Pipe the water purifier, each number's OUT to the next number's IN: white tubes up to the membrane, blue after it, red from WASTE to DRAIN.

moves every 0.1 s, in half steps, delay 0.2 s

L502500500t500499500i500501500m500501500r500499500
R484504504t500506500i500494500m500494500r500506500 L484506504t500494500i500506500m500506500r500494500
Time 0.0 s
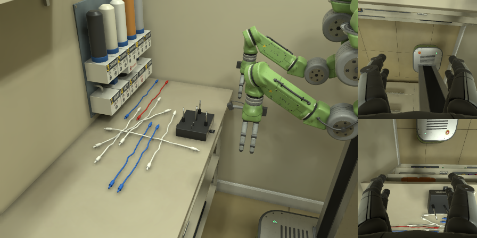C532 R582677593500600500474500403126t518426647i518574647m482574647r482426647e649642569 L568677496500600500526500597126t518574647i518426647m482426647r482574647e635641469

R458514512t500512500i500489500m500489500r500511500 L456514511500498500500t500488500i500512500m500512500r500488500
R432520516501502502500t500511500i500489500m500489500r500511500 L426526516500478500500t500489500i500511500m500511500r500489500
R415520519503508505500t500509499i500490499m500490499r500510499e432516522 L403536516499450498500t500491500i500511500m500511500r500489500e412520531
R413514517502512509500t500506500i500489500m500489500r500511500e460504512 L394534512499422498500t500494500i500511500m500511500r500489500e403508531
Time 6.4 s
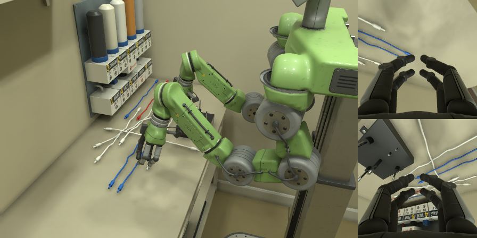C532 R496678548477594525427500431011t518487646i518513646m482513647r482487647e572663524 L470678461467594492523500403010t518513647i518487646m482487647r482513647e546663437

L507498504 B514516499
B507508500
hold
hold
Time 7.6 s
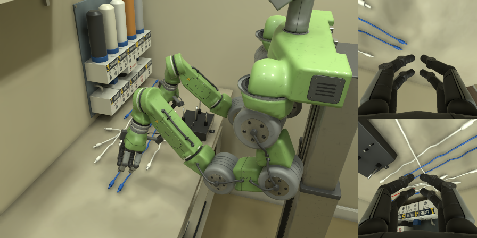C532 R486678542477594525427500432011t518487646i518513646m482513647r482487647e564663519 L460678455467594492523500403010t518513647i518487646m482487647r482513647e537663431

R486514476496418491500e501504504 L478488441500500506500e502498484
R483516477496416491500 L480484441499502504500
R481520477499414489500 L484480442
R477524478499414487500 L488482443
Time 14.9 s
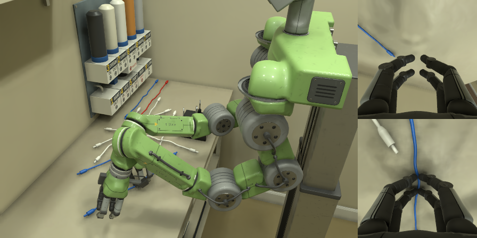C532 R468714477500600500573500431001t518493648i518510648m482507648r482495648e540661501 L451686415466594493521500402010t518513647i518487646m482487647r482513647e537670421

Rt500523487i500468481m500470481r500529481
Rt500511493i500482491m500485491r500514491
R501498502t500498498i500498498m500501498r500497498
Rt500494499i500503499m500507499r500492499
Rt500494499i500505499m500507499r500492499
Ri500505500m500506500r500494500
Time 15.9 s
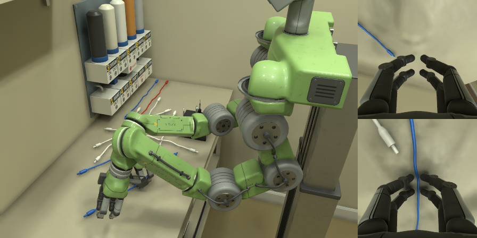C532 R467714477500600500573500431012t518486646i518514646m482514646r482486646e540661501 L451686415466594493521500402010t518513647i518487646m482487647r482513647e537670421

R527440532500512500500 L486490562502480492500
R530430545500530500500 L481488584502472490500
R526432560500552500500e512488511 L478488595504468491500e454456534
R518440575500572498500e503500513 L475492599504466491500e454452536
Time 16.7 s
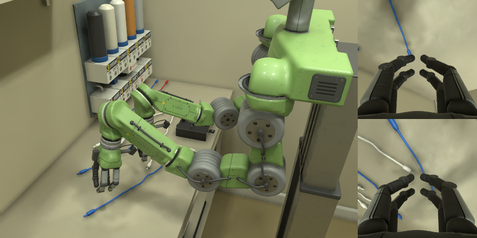C532 R474695497499600500524500403011t518487646i518514646m482514646r482486647e546658511 L443684443481597487554499416010t518513647i518487646m482487647r482513647e520658433

R476496601500584498500 L475522589508470492500
R474502603500582500500 L475526589510470494500
R472506600502580500500 L476530587510470494500
R470508602502580500500 L476532585510470494500
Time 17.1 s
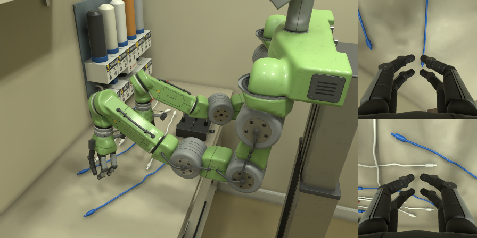C532 R469693517500600499463499407011t518487646i518514646m482514646r482486647e540658518 L438688463491599488572498430010t518513647i518487646m482487647r482513647e509656443

R468510601500578500500 L475534582511470497500
R465514603500578500500 L475536582511470497500
R465516603502578500500 L475540582511470499500
R465520603501578502500 L476542578511470499500e471458534
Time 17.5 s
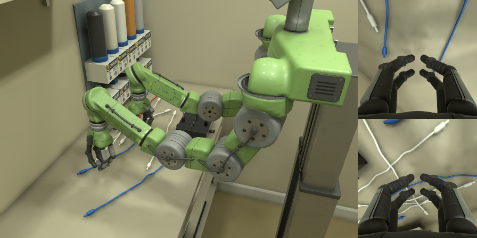C532 R462695539501600499418500443011t518487646i518514646m482514646r482486647e531660528 L432696481497600493585499448010t518513647i518487646m482487647r482513647e499656452

R467526603501576502500e476508531 L478542569511474499500e476456531
R467530603501574502500 L483534558510478501500
R472534592501566502500 L491524535508486502500
R477528575503554503500 L495508513
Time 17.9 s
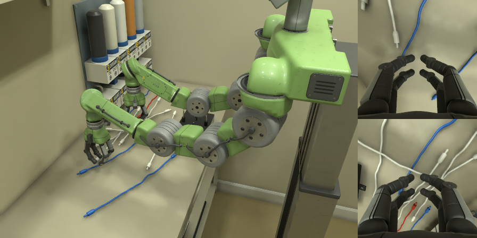C532 R455701561501600499400500495011t518487646i518514646m482514646r482486647e523660539 L427705497501600497594498466010t518513647i518487646m482487647r482513647e493649460

R487524544503536503500
R494508517 L501498496
Re500468502
Re500468500
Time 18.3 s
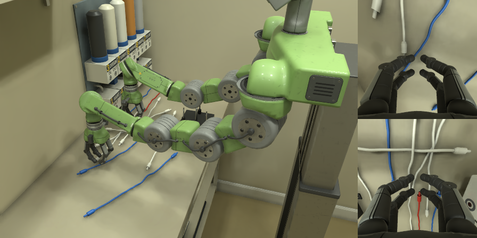C532 R450707575500600500404500529011t518487646i518514646m482514646r482486647e520657545 L426707501500600500595500470010t518513647i518487646m482487647r482513647e493648460

hold
R503498497500500500500
L503498497
L503498495
R502498499
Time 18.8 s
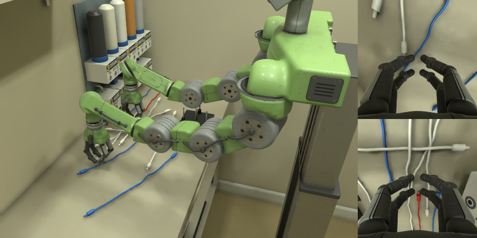C532 R450707575500600500404500529011t518487646i518514646m482514646r482486647e520657545 L426707501500600500595500470010t518513647i518487646m482487647r482513647e493649460

L501496494
hold
L503498497
hold
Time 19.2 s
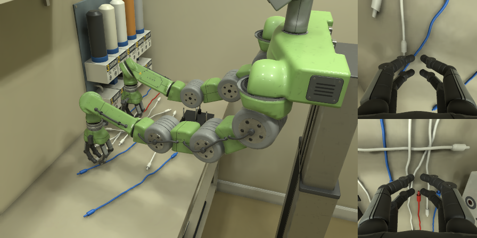C532 R450707575500600500404500529011t518487646i518514646m482514646r482486647e520657545 L426707500500600500595500470010t518513647i518487646m482487647r482513647e493649460

B500495500
B500488500
B500480500
B500472500
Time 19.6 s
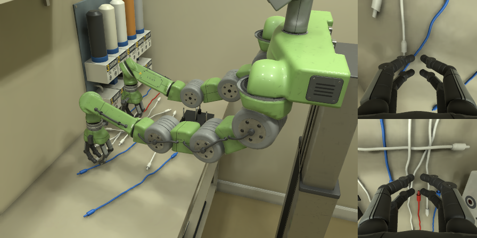C532 R450706576500600500404500529011t518487646i518514646m482514646r482486647e521657547 L426707501500600501595500470010t518513647i518487646m482487647r482513647e493649462

B500464500
R505500503 B500457501
B499452500
B499447500
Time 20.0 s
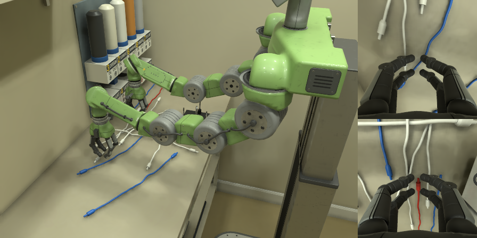C532 R454707590500600500404500529011t518487646i518514646m482514646r482486647e525657560 L431707515500600500595500470010t518513647i518487646m482487647r482513647e498649475

B500442500
B500438501
B500436501
B500435500
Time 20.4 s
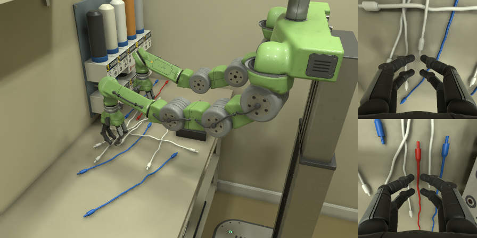C532 R461706613500600500404500529011t518487646i518514646m482514646r482486647e532657583 L438707537500600500595500470010t518513647i518487646m482487647r482513647e505649498

B500435500
B499435500
B499437500
B500440500
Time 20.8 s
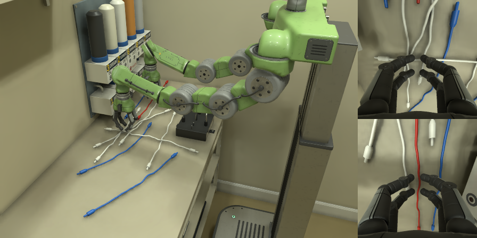C532 R469707639500600500404500529011t518487646i518514646m482514646r482486647e540657609 L446707564500600500596500470010t518513647i518487646m482487647r482513647e513649524

B500443500
B500448501
B499454501
B500460500
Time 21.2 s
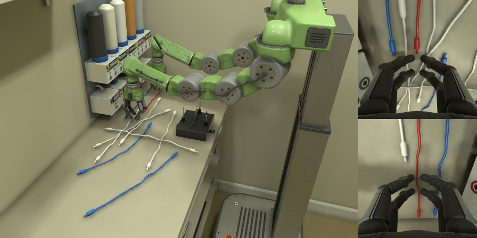C532 R476707662500600500404500529011t518487646i518514646m482514646r482486647e547657632 L453707587500600500596500470010t518513647i518487646m482487647r482513647e520649547

B500467500
B500475500
B499482500
B500490500
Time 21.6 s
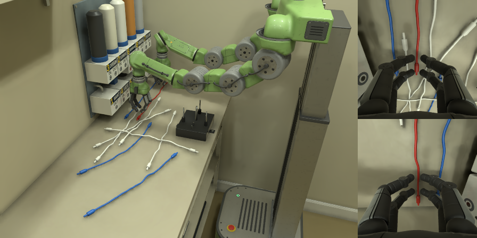C532 R481707676499600500404500529011t518487646i518514646m482514646r482486647e551657645 L457707601500600500596500471010t518513647i518487646m482487647r482513647e524649560

hold
hold
hold
hold
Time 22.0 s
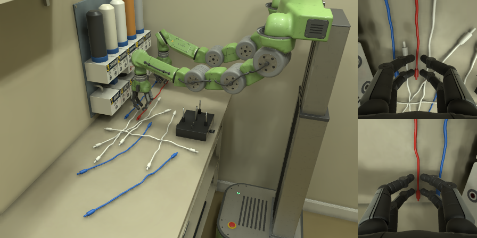C532 R481707678500600500404500529011t518487646i518514646m482514646r482486647e552657648 L458707603500600500596500470010t518513647i518487646m482487647r482513647e525649563

hold
hold
hold
hold
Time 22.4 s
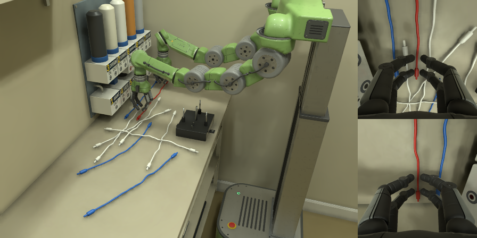C532 R481707678500600500404500529011t518487646i518514646m482514646r482486647e552657648 L458707603500600500596500471010t518513647i518487646m482487647r482513647e525649563

hold
R503520511500502500500 L501520494500504500500
R506540524500504500500 L502542492500506500500
R506544518500504500500 L504544493
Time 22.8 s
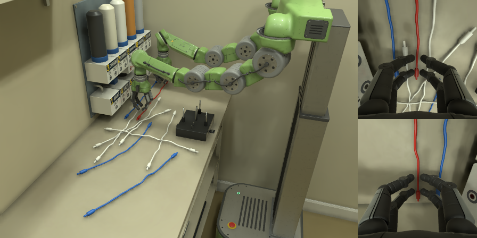C532 R481708679500600500404500529011t518487646i518514646m482514646r482486647e552657648 L458708602500600500595500470010t518513647i518487646m482487647r482513647e525649563

R503532505 L503530497
R502514499 L503514497
hold
L503506497r500501500
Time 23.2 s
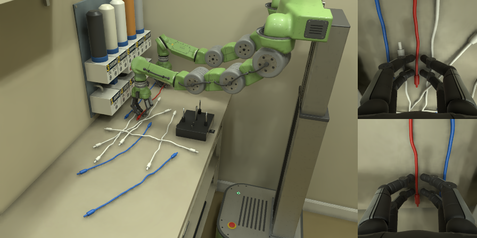C532 R481715682500600500405500531011t518487646i518514646m482514646r482487646e552657649 L458715602500600500595500468010t518513647i518487646m482487647r482513647e525651562

Lt500501500
hold
Rt500502500i500498500m500498500r500502500 Lt500497500i500502500m500502500r500498500
Rt500504500i500496500m500496500r500504500 Lt500495500i500504500m500504500r500496500
Li500504500
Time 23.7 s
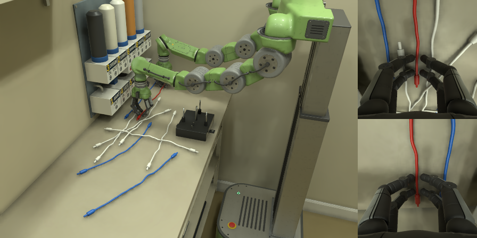C532 R482715682500600500405500531011t518487646i518514646m482514646r482487646e552657649 L458715602500600500595500468010t518513646i518487646m482487646r482513646e524651563

Rt500504500i500496500m500496500r500504500 Lt500495500i500505500m500505500r500496500
Rt500504500i500496500m500496500r500504500 Lt500495500i500505500m500505500r500496500
Rt500504500i500496500m500496500r500504500 Lt500495500i500505500m500505500r500495500
Rt500505500i500495500m500495500r500505500 L505506497t500494499i500506499m500506499r500494499
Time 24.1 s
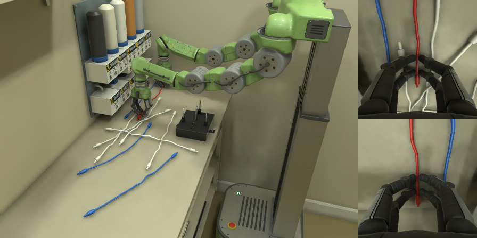C532 R482715682500600500405500531003t518491646i518510646m482510646r482490646e552657649 L457715602500600500595501468002t518509647i518490647m482490647r482510647e524651563

Rt500506500i500494500m500494500r500506500 Lt500497499i500505499m500507499r500493499
Rt500507499i500493499m500493499r500507499 Li500503499m500508499r500492499
Rt500504498i500496498m500496498r500504498 Lt500488495i500515493m500515493r500485493
Rt500520490i500474486m500474486r500526486 Lt500473484i500536477m500535476r500465477
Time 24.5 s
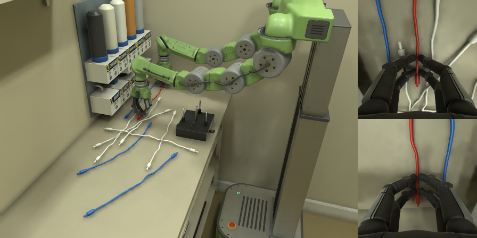C532 R481714682499600500405499531001t518492648i518509648m482510648r482491648e552657649 L457714602499600500595501468001t518508648i518490648m482491648r482509648e524651563

Rt500533478i500456467m500456467r500544467 Lt500461472i500550457m500550456r500450456
R502502499t500542467i500446450m500447450r500553450 L505504497t500459467i500553450m500552450r500448450
R504480499m500447450 L505480497r500448451
R507452496i500447450 L505452495t500460468m500551451
